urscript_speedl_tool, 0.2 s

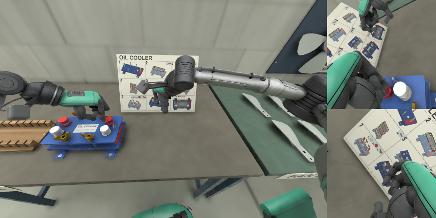R -3 313 341, 0 100 0, -42 0 91, 21, tips 17 22 106, 17 72 107, 7 43 74, -10 40 66, -22 39 60. L -215 311 270, 16 99 5, -83 16 -54, 0, tips 21 -44 80, 17 -47 124, 6 -43 74, -10 -40 66, -22 -39 60. Base. Head -15 36. Camera 1296, 2 69 73, 100 -3 0

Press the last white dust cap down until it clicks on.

speedl(in_tool([0.000, 0.000, 0.000, 0.00, 0.00, 0.00]), a=5) # right
rq_move(199) # right
set_thumb([0.000, 0.000, 0.000]) # right
set_index([0.000, 0.000, 0.000]) # right
set_middle([0.000, 0.000, 0.000]) # right
set_ring([0.000, 0.000, 0.000]) # right
set_little([0.000, 0.000, 0.000]) # right
speedl(in_tool([0.062, 0.038, 0.004, 0.00, 0.00, 0.00]), a=5) # left
rq_move(255) # left
set_thumb([0.000, 0.000, 0.000]) # left
set_index([0.000, 0.000, 0.000]) # left
set_middle([0.000, 0.000, 0.000]) # left
set_ring([0.000, 0.000, 0.000]) # left
set_little([0.000, 0.000, 0.000]) # left
set_base([0.000, 0.000, 0.00])
set_head([0.00, 0.00])
